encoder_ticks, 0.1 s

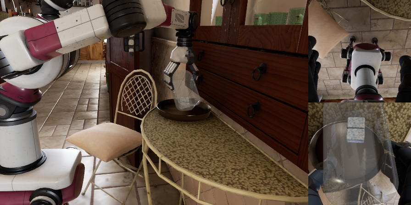R joints 141 11 73 69 115 87 43, 699 -39 912, -2 0 -100, -98 -19 2, 72, tips 0 -46 145, 23 44 147, 0 43 147, -23 43 147. L joints 151 31 93 109 123 99 -8, 505 87 1035, 0 0 -100, 0 -100 0, 126, tips 0 76 145, 23 -74 147, 0 -74 147, -23 -74 147. Torso joints 61. Camera 529 -931 1121, 7 95 -30, 100 -7 2
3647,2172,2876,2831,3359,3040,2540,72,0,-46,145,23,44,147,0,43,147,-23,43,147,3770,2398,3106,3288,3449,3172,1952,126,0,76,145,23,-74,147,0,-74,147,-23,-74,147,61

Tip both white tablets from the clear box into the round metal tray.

3606,2147,2921,2752,3392,3006,2490,57,0,-38,145,23,36,147,0,36,147,-23,37,147,3770,2398,3106,3287,3449,3171,1952,126,0,76,145,23,-74,147,0,-74,147,-23,-74,147,61
